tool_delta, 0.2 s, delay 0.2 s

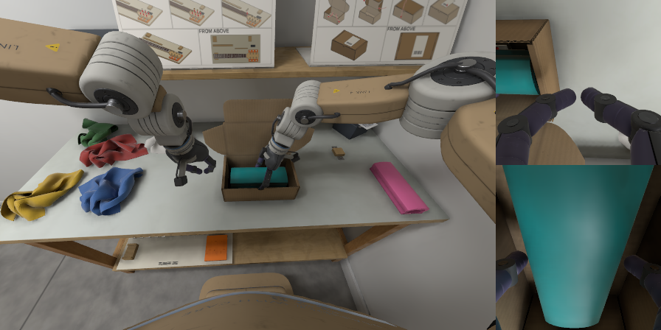R 40 472 352, -32 95 -1, 3 -1 -100, 89, tips 0 -55 146, 0 51 147. L -133 376 305, 6 96 28, -100 7 -4, 4, tips 0 11 146, 0 -10 147. Base. Head -3 49. Camera 1313, 0 76 66, 100 0 0

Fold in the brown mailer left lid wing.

R489512455500500500495t500504500i500500500 L500500500500500500501t500501499i500500500 B500500500
